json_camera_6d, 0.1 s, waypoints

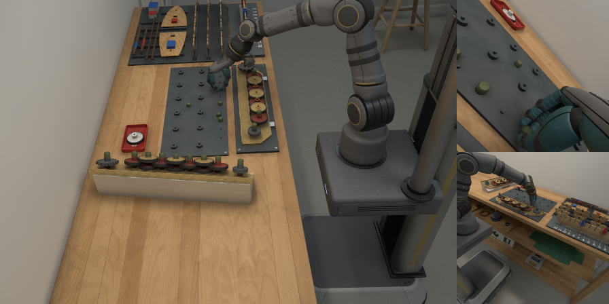R -28 -212 1456, 4 73 68, -100 5 1, 9, tips 13 27 104, 21 47 106, 5 49 105. Base. Camera 1673, -4 -73 -68
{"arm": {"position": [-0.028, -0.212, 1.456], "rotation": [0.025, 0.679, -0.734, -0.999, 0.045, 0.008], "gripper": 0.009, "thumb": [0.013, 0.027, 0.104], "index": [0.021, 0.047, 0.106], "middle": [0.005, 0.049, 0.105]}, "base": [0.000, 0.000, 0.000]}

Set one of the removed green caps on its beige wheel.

{"arm": {"position": [-0.010, -0.228, 1.440], "rotation": [0.027, 0.676, -0.737, -0.999, 0.047, 0.006], "gripper": 0.000, "thumb": [0.013, 0.032, 0.103], "index": [0.020, 0.044, 0.105], "middle": [0.006, 0.048, 0.104]}, "base": [0.001, 0.001, 0.000]}
